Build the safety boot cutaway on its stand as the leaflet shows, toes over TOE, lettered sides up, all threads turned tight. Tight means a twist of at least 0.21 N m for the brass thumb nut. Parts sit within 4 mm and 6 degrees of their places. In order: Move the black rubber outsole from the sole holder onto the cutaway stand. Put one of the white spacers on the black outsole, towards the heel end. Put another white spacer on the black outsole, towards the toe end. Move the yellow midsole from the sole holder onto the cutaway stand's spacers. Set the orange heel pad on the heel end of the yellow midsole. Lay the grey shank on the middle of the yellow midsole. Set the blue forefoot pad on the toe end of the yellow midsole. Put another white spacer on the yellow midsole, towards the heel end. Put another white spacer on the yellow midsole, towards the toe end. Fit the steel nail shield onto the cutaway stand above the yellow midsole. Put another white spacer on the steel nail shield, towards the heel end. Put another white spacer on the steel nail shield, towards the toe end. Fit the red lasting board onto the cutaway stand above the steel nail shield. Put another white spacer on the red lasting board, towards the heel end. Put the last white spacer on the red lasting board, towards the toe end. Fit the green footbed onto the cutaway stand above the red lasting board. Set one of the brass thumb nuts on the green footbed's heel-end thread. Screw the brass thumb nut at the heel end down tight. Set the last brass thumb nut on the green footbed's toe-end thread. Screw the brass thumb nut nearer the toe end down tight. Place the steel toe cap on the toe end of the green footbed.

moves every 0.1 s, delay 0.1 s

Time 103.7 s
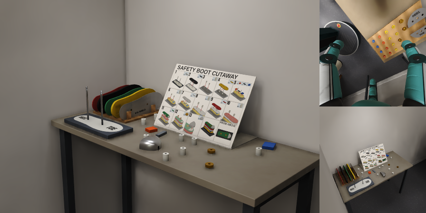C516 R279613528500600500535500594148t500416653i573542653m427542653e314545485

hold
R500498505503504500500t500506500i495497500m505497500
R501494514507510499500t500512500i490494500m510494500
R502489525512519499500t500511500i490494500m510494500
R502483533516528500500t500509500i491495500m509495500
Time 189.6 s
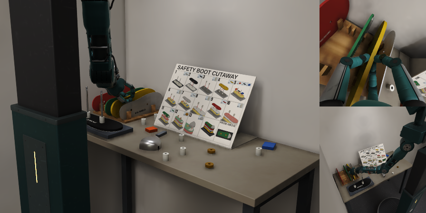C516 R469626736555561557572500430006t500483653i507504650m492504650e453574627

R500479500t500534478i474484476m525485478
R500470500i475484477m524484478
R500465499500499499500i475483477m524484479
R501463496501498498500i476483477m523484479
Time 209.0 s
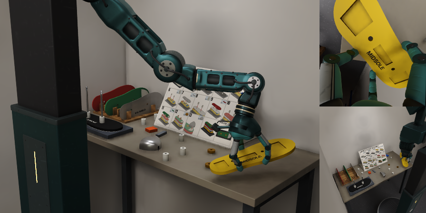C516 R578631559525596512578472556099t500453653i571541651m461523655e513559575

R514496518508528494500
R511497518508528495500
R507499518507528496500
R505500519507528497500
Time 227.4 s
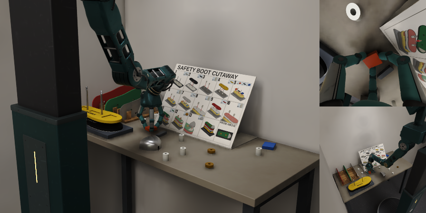C516 R496645683501600500590499456037t500473652i522513652m476514652e476574621

R493472503500499501500
R482472508500498501500
R471473515500496501500
R459474521500495500500
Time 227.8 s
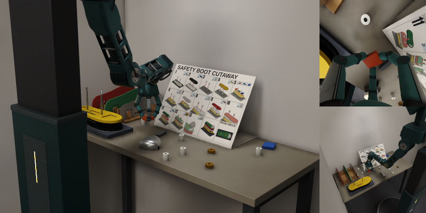C516 R491632685500600500590500457037t500473652i522513652m476514652e474574620

R453474526501495500500m512492495
R450474528501495501500m512492495
R450474528501495501500m512491495
R451472527501496500500m512491495
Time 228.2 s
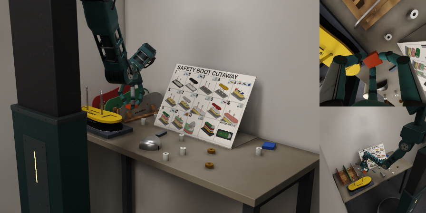C516 R474623694500600501593501463037t500473652i522513652m476514652e468573625

R451471527501497500500m512491495
R451470526501497500500m512491495
R450471523500497500500m512491495
R449472521m511491495
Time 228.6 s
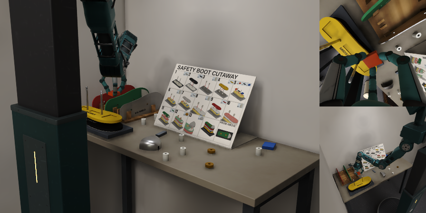C516 R454611705500600502595501468037t500473652i522513652m476514652e461569635

R447473518500498500500m511491495
R446477514499497500500m511491495
R446483511499497500500m511491495
R453493507499497501500m511490495
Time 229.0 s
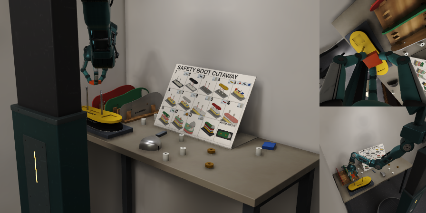C516 R430599713501600501596499472037t500473652i522513652m476514652e452562644

R463503503m511490495
R478514501500498501500i491494496m511490494
R489522500500499500500i491494496m511490494
R497530500i491494496m511490495
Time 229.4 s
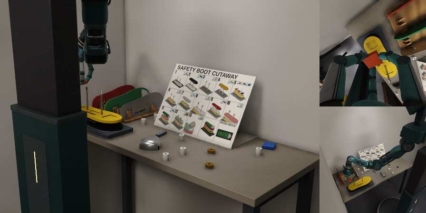C516 R416602714500600500597500475037t500473652i522513652m476514652e444559647

R500535500i491494496m511490495
R501537500i491494496m511490495
R500536499i491494496m511490495
R500530499i491494496m511490495
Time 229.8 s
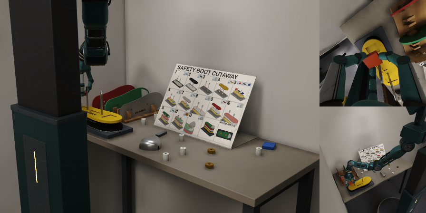C516 R416616714501600499597499475037t500473652i522513652m476514652e444560645

R500522500i491494496m511490495
R501512501i491494496m511490495
R501505500i491494496m511490495
R500502500i491494496m511489495
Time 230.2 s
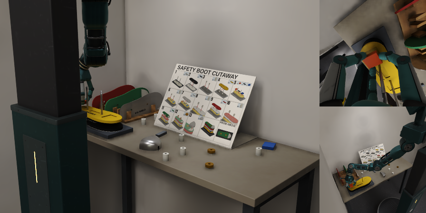C516 R416624715500600500597500475037t500473652i522513652m476514652e444560645

Rm511489495
Rm511489495
Ri491494497m511489495
Rt500511496i492494497m511489495
Ri492494497m511489495
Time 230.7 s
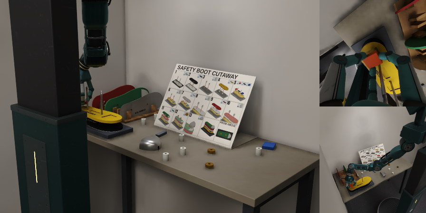C516 R416625714500600500597500475037t500473652i522513652m476514652e444560645

Ri491494496m511489495
Ri491494496m511489494
R500501499500500501500i492494496m511489494
R501506500500500505500i492494496m511489494
R501511500501500508500i492494497m510489495
R502511500501500506500i492494497m510489495
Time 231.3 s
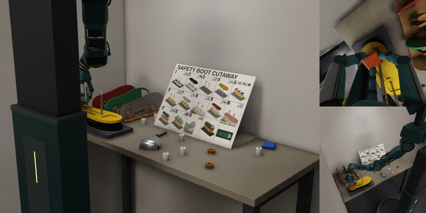C516 R416626714498600500597502475037t500473652i522513652m476514652e445560645

R502508500i492494497m510489495
R502504501i492494497m510489495
R502501500500500499500i492494497m510489495
R501501500500500497500i492494497m510489495
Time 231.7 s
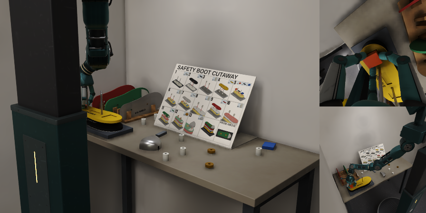C516 R417629715493600501597507475037t500473652i522513652m476514652e446560645

R500501500500500496500i492494496m510489494
R498501501500500496500i492494496m510489494
R498501501499500496500i492494497m510489495
Ri492494497m510488495
